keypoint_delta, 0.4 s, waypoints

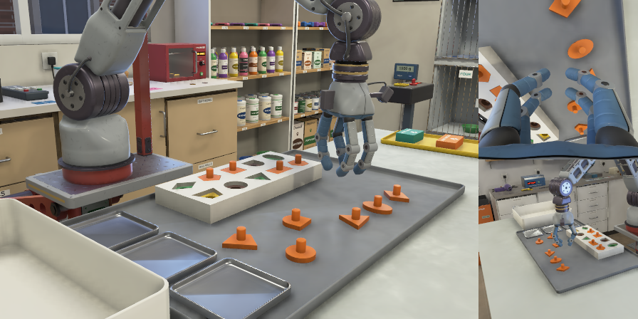R 188 235 813, 0 100 0, 41 1 -91, 23, tips 18 -20 146, 18 19 146, -18 19 146, -18 -19 146. Base. Camera 318, 0 27 96, 100 -1 0

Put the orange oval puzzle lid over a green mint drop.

R542525466502501496500501505t500500500i500500500m500500500r500500500 B500500500
